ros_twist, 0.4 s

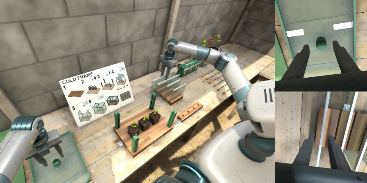R 711 -279 984, 0 0 -100, -99 -11 0, 34. L 477 543 928, 0 0 -100, 11 -99 0, 58. Base. Camera 74 390 1612, 62 -42 -67, -51 -86 7

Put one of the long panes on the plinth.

right_twist: {linear: {x: 0.001, y: -0.002, z: 0.000}, angular: {x: -0.01, y: 0.00, z: 0.00}}
right_gripper: {position: 0.000}
left_twist: {linear: {x: 0.000, y: 0.000, z: 0.000}, angular: {x: 0.00, y: 0.00, z: 0.00}}
left_gripper: {position: 0.058}
cmd_vel: {linear: {x: 0.000, y: 0.000}, angular: {z: 0.000}}
